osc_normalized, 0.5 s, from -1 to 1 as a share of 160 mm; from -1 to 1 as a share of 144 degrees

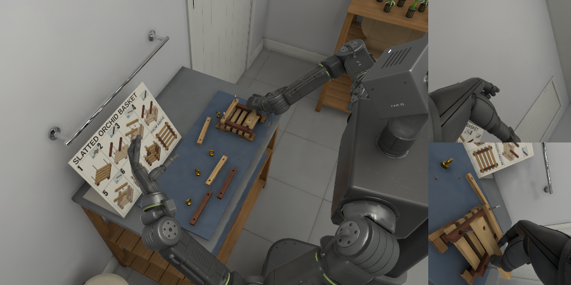R 423 -430 118, -3 -44 -90, 99 -14 4, 6, tips 13 26 104, 13 51 105, 6 38 52, -9 35 47, -18 35 43. L 567 116 510, -7 -99 15, -95 2 -30, 81, tips 13 10 103, 18 -89 104, 3 -89 105, -11 -90 102, -24 -88 86. Base. Camera 280 551 1195, 19 -57 -80, -95 -30 0

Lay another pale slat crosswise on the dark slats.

[0.004, 0.000, -0.016, 0.000, 0.000, 0.000, 1.00, 0.000, 0.000, 0.000, 0.000, 0.000, 0.000, 0.000, 0.000, 0.000, 0.000, 0.000, 0.000, 0.000, 0.000, 0.000, 0.000, 0.000, 0.000, 0.000, 0.000, 0.000, -1.00, 0.000, 0.000, 0.000, 0.000, 0.000, 0.000, 0.000, 0.000, 0.000, 0.000, 0.000, 0.000, 0.000, 0.000, 0.000, 0.000, 0.000, 0.000]
